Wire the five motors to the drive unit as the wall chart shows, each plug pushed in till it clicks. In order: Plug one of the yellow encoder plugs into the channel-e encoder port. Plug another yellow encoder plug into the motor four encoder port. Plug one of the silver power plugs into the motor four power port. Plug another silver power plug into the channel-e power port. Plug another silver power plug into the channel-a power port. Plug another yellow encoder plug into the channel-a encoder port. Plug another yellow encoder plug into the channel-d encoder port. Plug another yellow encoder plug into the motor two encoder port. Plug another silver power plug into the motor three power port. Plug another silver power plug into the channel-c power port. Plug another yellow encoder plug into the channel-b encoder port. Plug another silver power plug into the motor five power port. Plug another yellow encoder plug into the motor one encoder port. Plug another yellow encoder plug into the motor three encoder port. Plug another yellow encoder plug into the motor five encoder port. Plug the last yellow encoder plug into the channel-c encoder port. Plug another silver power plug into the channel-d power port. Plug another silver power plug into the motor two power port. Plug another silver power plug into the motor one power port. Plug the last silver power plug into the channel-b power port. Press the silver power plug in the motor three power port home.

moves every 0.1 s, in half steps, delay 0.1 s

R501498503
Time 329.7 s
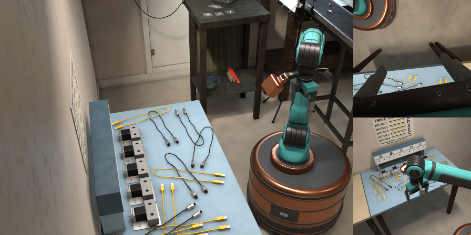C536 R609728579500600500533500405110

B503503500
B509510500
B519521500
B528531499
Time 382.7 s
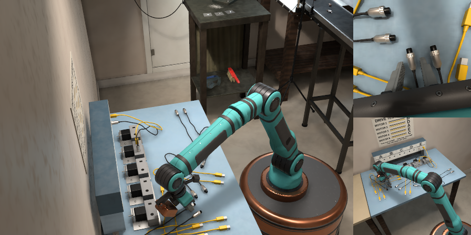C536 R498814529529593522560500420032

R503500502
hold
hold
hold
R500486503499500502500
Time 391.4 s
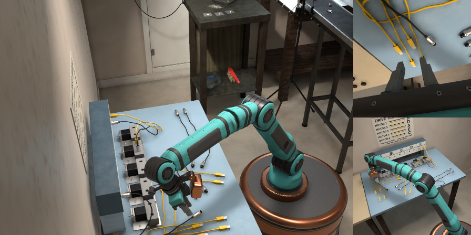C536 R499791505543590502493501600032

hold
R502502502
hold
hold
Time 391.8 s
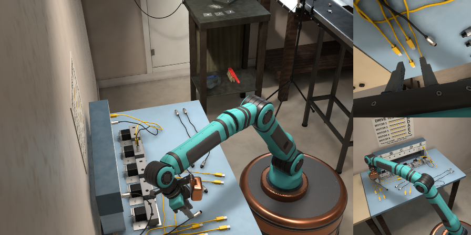C536 R500794505545589504493500600032

R501500492498498500500
R501502480498496502500
R504508468
R507512464500494502500
R511518465500494502500
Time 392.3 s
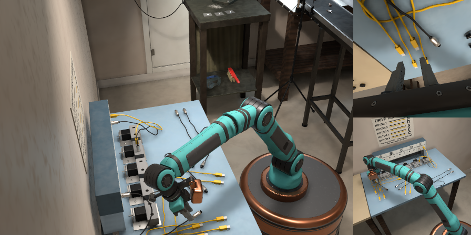C536 R500795502545589504491500600032

R513524467500494502500
R515532471500494502500
R519538476
R522544483500496502500
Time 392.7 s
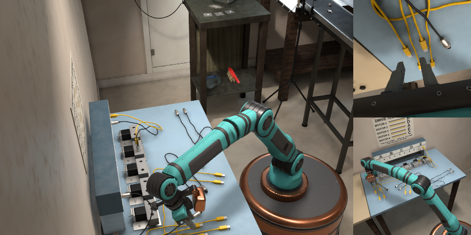C536 R502799496544590506487500599032

R528550489
R527550496
R526548502
R522540503
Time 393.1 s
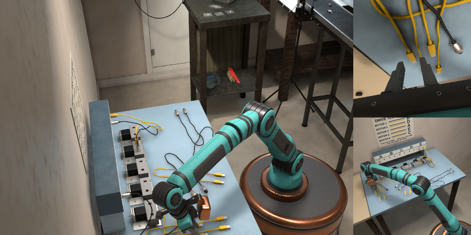C536 R506808494543590506486500599032

R518532504
R512520504
R508512503498500500469
hold
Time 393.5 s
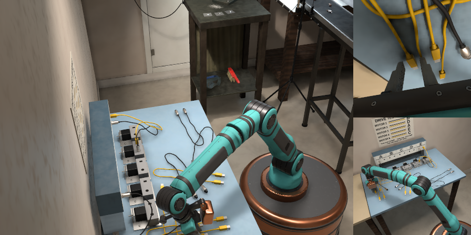C536 R508814494543590506486500599021

R504500503
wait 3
R502484502498500502500
R501468504497502506500
R501434508498514512500
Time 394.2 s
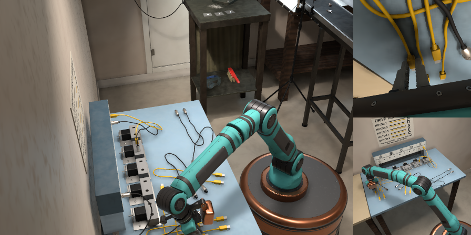C536 R508814494543590506486501599014

R502406514499528520500
R501390522503548525500
R502388528504562528500
R500398534506572528500
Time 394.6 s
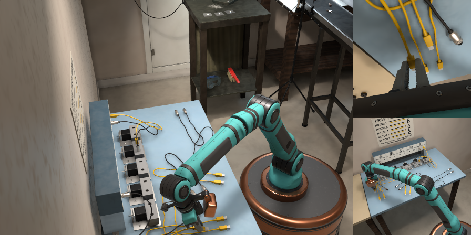C536 R509799496534594499503500600014

R499408536506576526500
R491418540504580524500
R482428543504582520500
R470440546502582519500
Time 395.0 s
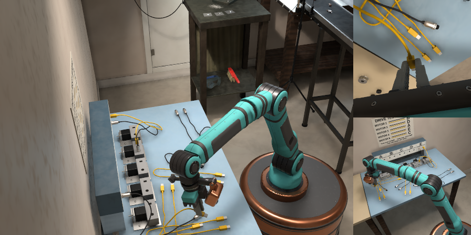C536 R508786501520598492540499592014

R463452547500582516500
R453464548499584516500
R449472548497584514500
R446480546495584512500
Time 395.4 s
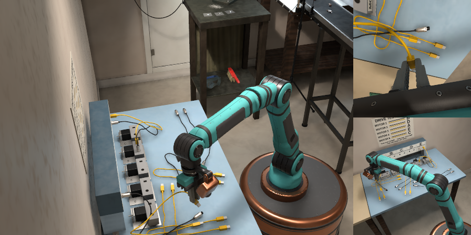C536 R502778508505599488577504564014

R445486545495584511500
R441492545493584510500
R438494544492584510500
R438494542490584510500
